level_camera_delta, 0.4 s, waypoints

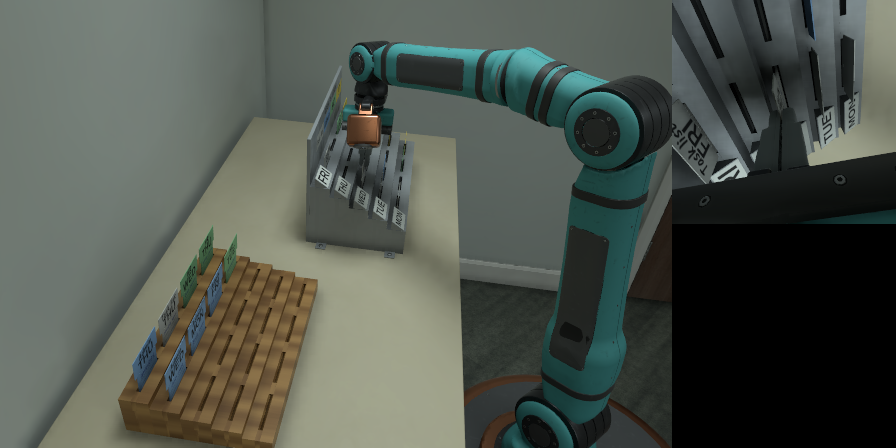R 93 642 1171, -2 99 -13, 99 0 -15, 0. Base. Camera 812, 2 58 82, 100 -4 0

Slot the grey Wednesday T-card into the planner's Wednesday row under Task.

R500532500500501500501 B500500500
